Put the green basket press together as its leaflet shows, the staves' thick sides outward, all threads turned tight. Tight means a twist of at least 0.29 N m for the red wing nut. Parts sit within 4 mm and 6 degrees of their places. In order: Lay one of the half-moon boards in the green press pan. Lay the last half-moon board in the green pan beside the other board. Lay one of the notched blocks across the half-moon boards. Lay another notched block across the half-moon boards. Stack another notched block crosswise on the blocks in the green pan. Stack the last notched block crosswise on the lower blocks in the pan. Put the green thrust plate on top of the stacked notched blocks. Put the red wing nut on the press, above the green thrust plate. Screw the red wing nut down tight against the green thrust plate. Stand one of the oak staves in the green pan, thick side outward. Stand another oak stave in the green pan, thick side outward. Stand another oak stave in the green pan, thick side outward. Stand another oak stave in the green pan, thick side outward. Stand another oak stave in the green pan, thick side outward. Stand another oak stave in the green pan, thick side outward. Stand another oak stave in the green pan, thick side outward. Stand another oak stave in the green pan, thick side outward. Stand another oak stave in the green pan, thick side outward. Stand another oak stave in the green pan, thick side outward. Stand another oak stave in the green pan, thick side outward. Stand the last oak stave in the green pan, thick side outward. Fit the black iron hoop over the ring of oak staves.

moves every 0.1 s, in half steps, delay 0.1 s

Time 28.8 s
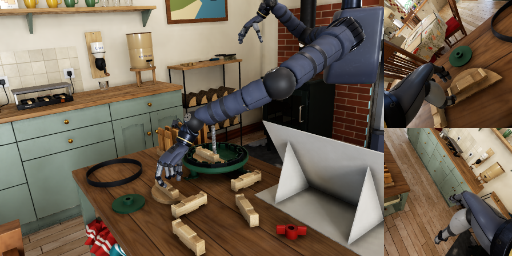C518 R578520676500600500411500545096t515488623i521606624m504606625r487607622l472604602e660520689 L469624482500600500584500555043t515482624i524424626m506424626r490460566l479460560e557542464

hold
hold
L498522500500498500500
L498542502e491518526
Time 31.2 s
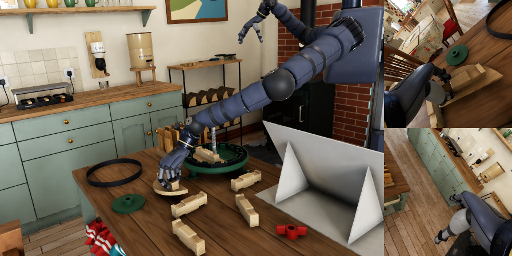C518 R578520676500600500411500545096t515488623i521606624m504606625r487607622l472604602e660520689 L470624485500600500588500547020t515471624i524436626m507436625r490460560l479460555e557542463

L521452529502538500500r500499497l500499498
L521452529502538500500
L521452529502538500500
L521452529502538500500r500499499l500499498
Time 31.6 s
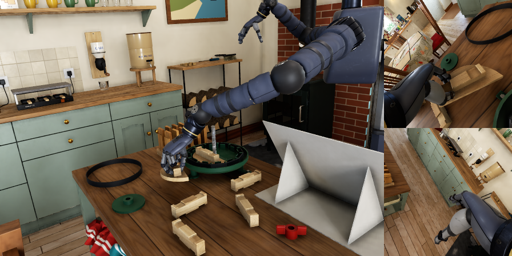C518 R578520676500600500411500545096t515488623i521606624m504606625r487607622l472604602e660520689 L474614491500600500598500520020t515471624i524437626m507436625r490459557l478459553e561535455

L522450531502538500500
L519450529502538500500
L521452529502538500500t504468487r499499499
L521452529502538500500
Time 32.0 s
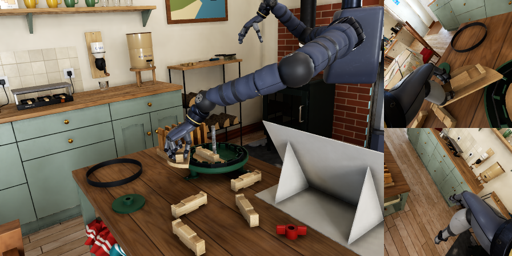C518 R578520676500600500411500545096t515488623i521606624m504606625r487607622l472604602e660520689 L479604498500600501600500492020t515471624i524437626m507436625r490458557l478458551e565530449

L520450531504538499500e509472484
L519452529502538500500
L522452531502538500500
L521452529502538498500
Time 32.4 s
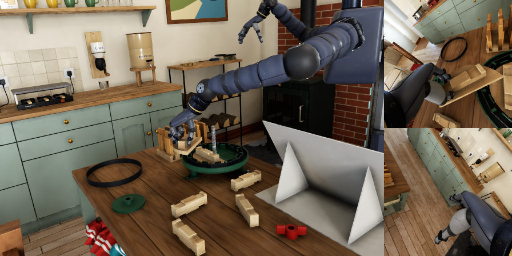C518 R578520676500600500411500545096t515488623i521606624m504606625r487607622l472604602e660520689 L483594504500600502593500464020t515471624i524437626m507436625r490458556l478458551e567525446

L521450529502538498500
L521452529502538500500
L522452531502538500500
L522454531502538498500
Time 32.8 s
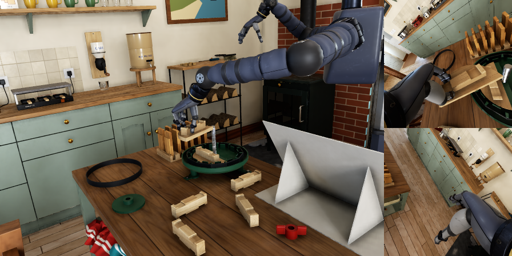C518 R578520676500600500411500545096t515488623i521606624m504606625r487607622l472604602e660520689 L488584511501600502580500440020t515471624i524437626m507436625r490458556l478458551e567523445

L522456531502538498500
L522462533502538500500
L523466535502540500500
L527478538500540498500
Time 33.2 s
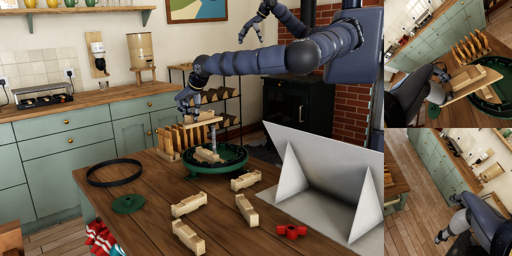C518 R578520676500600500411500545096t515488623i521606624m504606625r487607622l472604602e660520689 L492576518503600502559500419020t515471624i524437626m507436625r490458556l478458551e566523447

L530488541500538498500
L533498545502538498500t505469488i497517494m498515494r500499500
L533504547502538498500
L533508547500538498500
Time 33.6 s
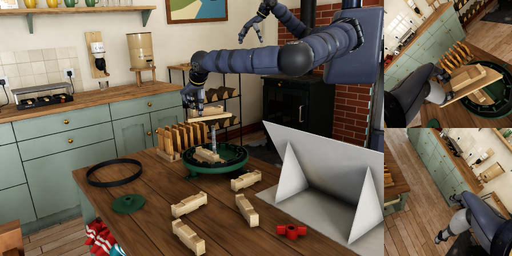C518 R578520676500600500411500545096t515488623i521606624m504606625r487607622l472604602e660520689 L499575527504600502534500406020t515471624i524436626m506436625r490457556l478458551e562525451

L533510549500538498500e477506529
L533510549502536498500
L533508547502536498500
L535510547500538498500
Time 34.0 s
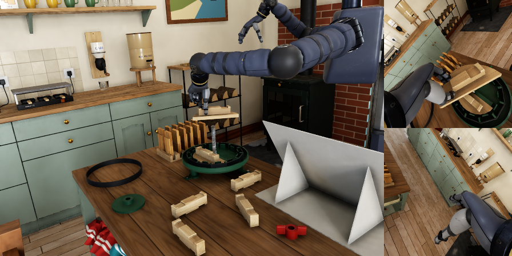C518 R578520676500600500411500545096t515488623i521606624m504606625r487607622l472604602e660520689 L506577537505600501506500400020t515471624i524436626m505436625r490457556l478458551e557527457

L533510547500538498500
L533512545500538498500
L530514541500538498500
L527520538500538498500
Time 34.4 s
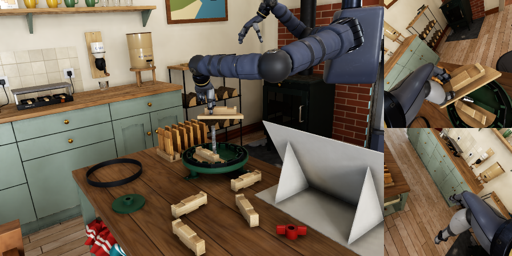C518 R578520676500600500411500545096t515488623i521606624m504606625r487607622l472604602e660520689 L512580547506600498478500402020t515471624i524436626m505437625r490457556l478458551e552530465

L522526533500538498500
L516536521500538498500
L508546511500538500500t503469487m500513494
L503554504500538500500e489520541
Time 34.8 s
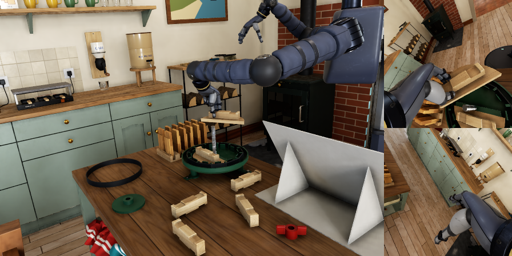C518 R578520676500600500411500545096t515488623i521606624m504606625r487607622l472604602e660520689 L516588552506600497451500413020t515471624i524436626m505436625r490457556l478458551e548535475

L502556502500538498500e488516545
L502556502500538498500
L500556502500538500500
L500556500498536500500
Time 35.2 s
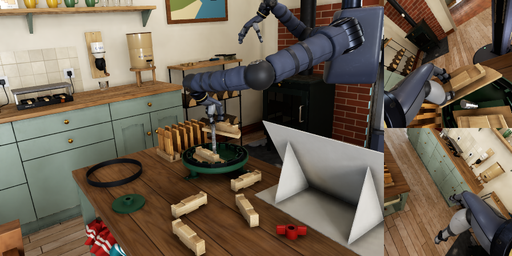C518 R578520676500600500411500545096t515488623i521606624m504606625r487607622l472604602e660520689 L516600552505600495429501430020t515471624i524436626m506436625r490457556l478458551e546539485

L502554500498534500500
L502550500498524500500
L500542500498512500500
L500526500500504500500
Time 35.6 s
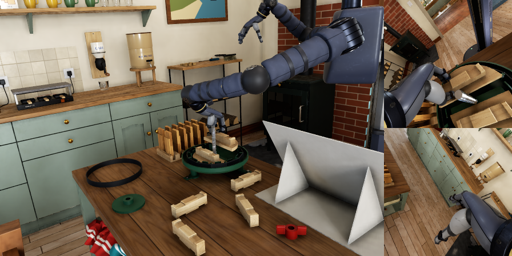C518 R578520676500600500411500545096t515488623i521606624m504606625r487607622l472604602e660520689 L516611552504600493417500444020t515471624i524436626m506436625r490457556l478458551e546544493

L500508500500502500500
hold
Li497518493m500514494
hold
hold
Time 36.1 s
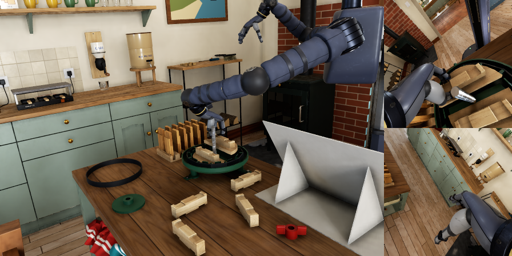C518 R578520676500600500411500545096t515488623i521606624m504606625r487607622l472604602e660520689 L516613552504600493417500445020t515471624i524436626m506436625r490457556l478458551e546545494

L498510498500500498500
L495522497499500496500
L496532499499500496500
L498532500
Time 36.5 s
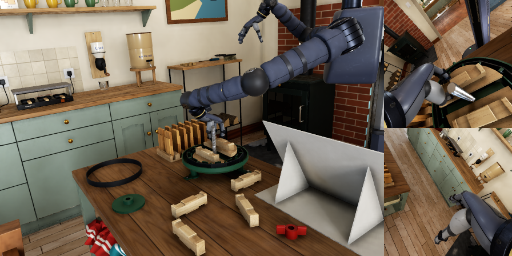C518 R578520676500600500411500545096t515488623i521606624m504606625r487607622l472604602e660520689 L515617552506600493417502445020t515471624i524436626m507436625r490457556l478458551e546547497

L500524500
L500516498
L497510496
L498506498
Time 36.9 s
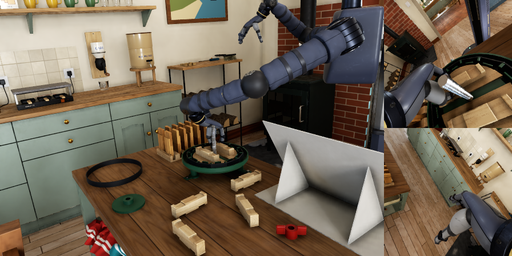C518 R578520676500600500411500545096t515488623i521606624m504606625r487607622l472604602e660520689 L515621552506600493417502445020t515471624i524436626m507436625r490457556l478458551e547548500

hold
L500502498
L500500498
hold
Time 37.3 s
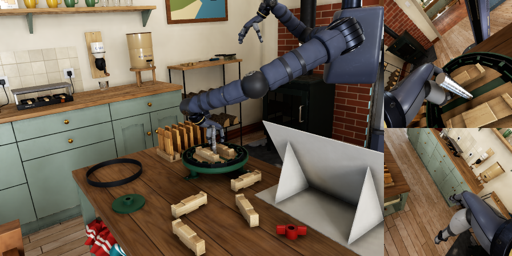C518 R578520676500600500411500545096t515488623i521606624m504606625r487607622l472604602e660520689 L515622552506600493417502445020t515471624i524436626m507436625r490457556l478458551e547549500

Lt502475491i498514495m499511495
Lt501491498i499505499m500504499
L500496498t500501500i500499500m500499500
Lt500502500i500498500m500498500
L500496500t500503500i500497500m500497500
L500496500t500504500i500497500m500497500
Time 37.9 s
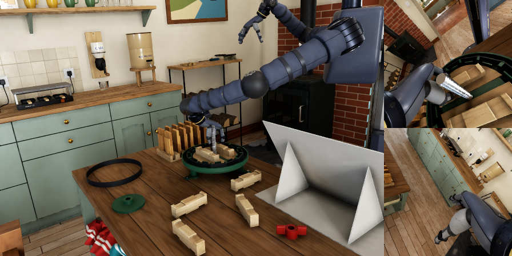C518 R578520676500600500411500545096t515488623i521606624m504606625r487607622l472604602e660520689 L515621551506600493417502445025t514473624i524433626m506433626r490457556l478458551e547548500

Lt500509500i500491500m500491500r500502503l500502504
Lm500493500r500501503l500501503
Lt501505500i500495499r500502507l501502506
Lr500500504l501501504
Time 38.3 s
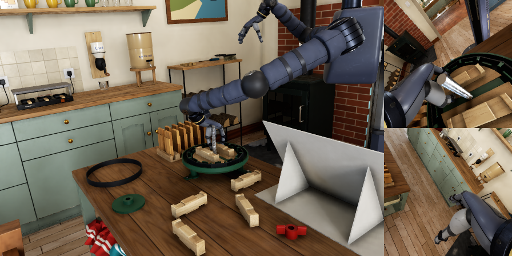C518 R578520676500600500411500545096t515488623i521606624m504606625r487607622l472604602e660520689 L515621551506600493417502445041t514481624i524425626m507425626r490458559l478460554e547548499

L500496500r500500504l500500503
L500476500r500500502l500500502e494484489
L500450500r500500502e492472477
L500422500502504502500e490466469
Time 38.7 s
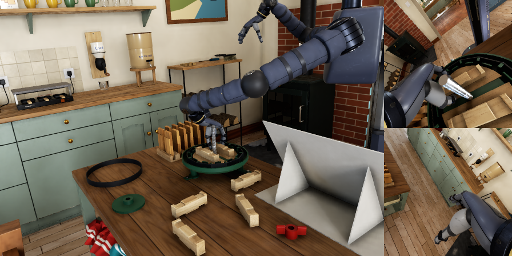C518 R578520676500600500411500545096t515488623i521606624m504606625r487607622l472604602e660520689 L514618552506600493417501445042t515482624i524425625m507425626r490459564l478461558e546545497

L502404498502508502500r500501501l501500501e490462469
L501398494500508500500r500501501e489456474
L502402487500508500500e491456473
L505420460502510500500
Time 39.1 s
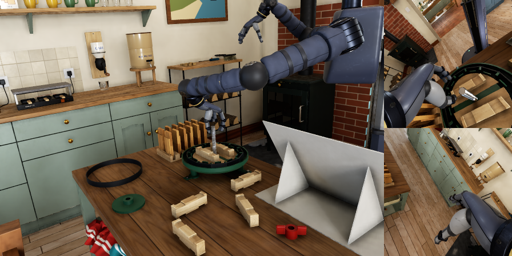C518 R578520676500600500411500545096t515488623i521606624m504606625r487607622l472604602e660520689 L515597551505600494414501449042t515482624i524425625m507425626r490460566l479461559e544536490

L508440430502512502500
L511464406502510502500
L514480396502510500500
L513492392502510500500
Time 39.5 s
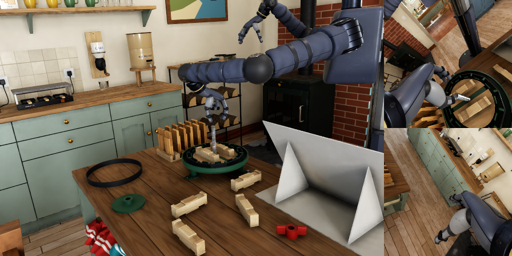C518 R578520676500600500411500545096t515488623i521606624m504606625r487607622l472604602e660520689 L517586535503600495410500456042t515482624i524425625m507425626r490460566l479461559e548532474

L513498394502510500500e532480427
L514508396500510500500
L512516398500510500500
L512532400502508500500
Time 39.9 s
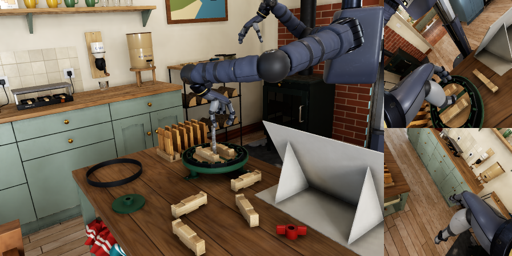C518 R578520676500600500411500545096t515488623i521606624m504606625r487607622l472604602e660520689 L520587513502600496407500463042t515482624i524425625m507425626r490460566l479461559e556529460

L511544403502508500500
L511552406500510500500
L510556411500510502500
L511560413502510502500
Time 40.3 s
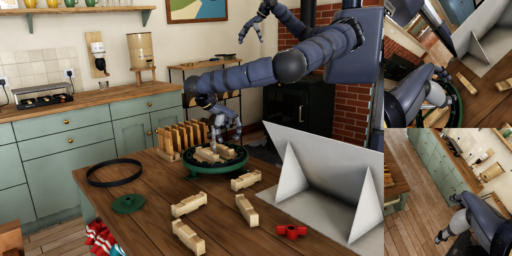C518 R578520676500600500411500545096t515488623i521606624m504606625r487607622l472604602e660520689 L523596492501600498405501470042t515482624i524425625m507425626r490460566l479461559e562529451

L511562415502508500500
L511562415500508500500
L511562417500510502500
L509562417502510502500
